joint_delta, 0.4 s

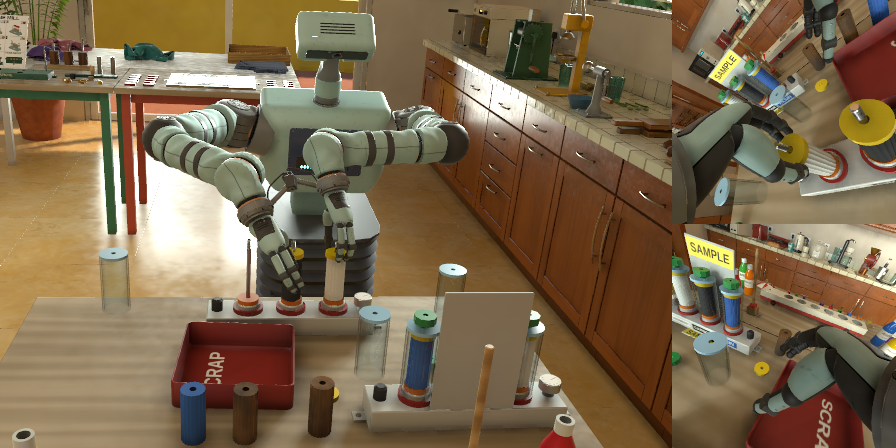R joints 98 54 -76 71 103 -51 66, 712 -119 981, 1 50 -87, 100 -2 0, 70, tips 13 -2 105, 20 80 105, 6 80 105. L joints 109 27 -76 83 101 -117 138, 579 -28 968, 0 0 -100, -93 -36 0, 41, tips 13 -10 105, 21 -63 106, 5 -64 106. Torso joints 175. Base. Camera 1814 -223 1518, -92 14 -37, 13 99 7

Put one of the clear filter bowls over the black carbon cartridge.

Rt500500500i500500500m500500500 L500500500500500500500515t500505500i499489500m501490500 B500500500
